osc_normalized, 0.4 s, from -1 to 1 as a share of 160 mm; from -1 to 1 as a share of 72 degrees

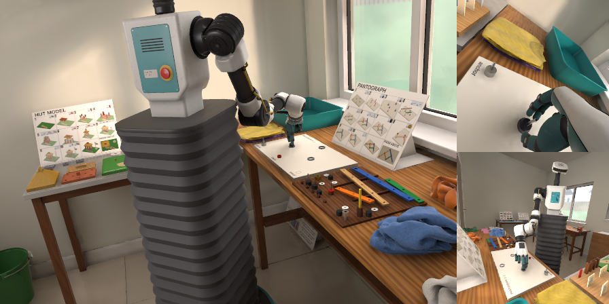R 578 -168 48, 1 2 -100, 91 42 2, 28, tips 15 26 124, 24 68 126, 7 68 125, -10 42 59, -22 41 54. Base. Camera -1037 -737 634, 82 46 -34, 45 -89 -12

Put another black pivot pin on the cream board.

[-0.334, -0.224, 0.198, -0.006, 0.050, -0.160, 0.41, 0.000, 0.000, 0.000, 0.000, 0.000, 0.000, 0.000, 0.000, 0.000, 0.001, -0.001, 0.019, -0.002, -0.002, 0.017, 0.000, 0.000, 0.000]
